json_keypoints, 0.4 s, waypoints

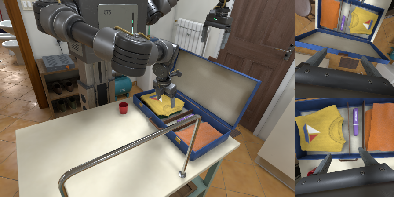R 378 92 149, 1 27 -96, 100 -4 0, 84. L 439 325 422, 0 0 -100, -98 21 0, 106. Base. Camera 787 -514 624, -55 63 -54, 72 69 7
{"right": {"points": [377.5, 59.4, 264.7, 326.6, 93.6, 149.3, 430.1, 89.5, 148.9]}, "left": {"points": [439.3, 324.6, 542.4, 377.2, 337.8, 422.7, 500.4, 311.7, 422.1]}, "base": [0.0, 0.0, 0.000]}

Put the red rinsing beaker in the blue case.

{"right": {"points": [324.5, 15.0, 266.5, 268.2, 44.2, 152.2, 370.8, 58.2, 152.2]}, "left": {"points": [439.4, 324.7, 542.3, 377.3, 338.0, 422.6, 500.5, 311.9, 422.0]}, "base": [-0.1, 0.0, 0.000]}
